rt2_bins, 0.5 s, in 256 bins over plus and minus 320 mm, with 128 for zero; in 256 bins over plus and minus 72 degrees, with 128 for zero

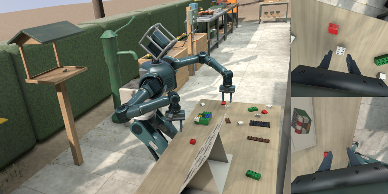R 237 -420 135, 1 1 -100, -99 -16 -1, 46. L 512 193 65, -2 0 -100, 99 -15 -2, 45. Base. Camera 538 -1749 917, -31 87 -38, 95 29 -10

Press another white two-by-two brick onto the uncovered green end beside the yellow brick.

0 128 127 128 128 128 127 149 128 128 127 128 128 128 151 128 128 128
